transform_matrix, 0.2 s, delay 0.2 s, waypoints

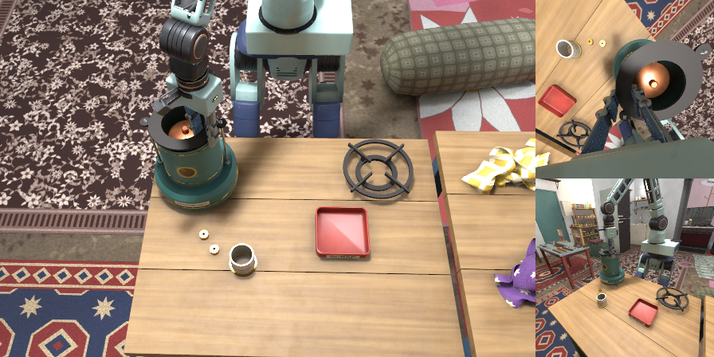R 395 -178 246, -1 0 -100, -49 -87 1, 27. Base. Camera 1042 11 1134, -51 -4 -86, -4 100 -3
matrix: 0.871 -0.491 -0.008 0.395 -0.491 -0.871 -0.004 -0.178 -0.005 0.007 -1.000 0.246; gripper: 0.027
base: 0.000 0.000 0.000

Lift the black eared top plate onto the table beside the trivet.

matrix: 0.871 -0.492 -0.003 0.395 -0.492 -0.871 -0.004 -0.178 0.000 0.004 -1.000 0.266; gripper: 0.000
base: 0.000 0.000 0.001
